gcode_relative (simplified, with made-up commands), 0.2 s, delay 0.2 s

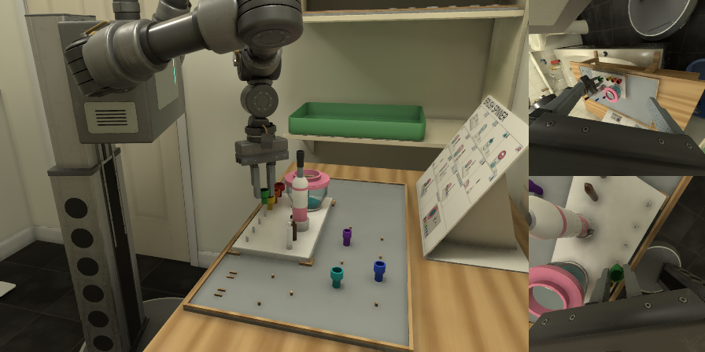R 388 -216 86, 3 -8 -100, -91 -41 0, 23. L 340 136 331, -6 -59 -80, 51 67 -53, 110. Base. Camera 420 -1072 440, -3 94 -35, 100 3 -2

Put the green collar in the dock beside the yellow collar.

T1 G91 G1 X0.1 Y-0.2 Z-4.3 A0.0 B0.0 C0.0 S16.8
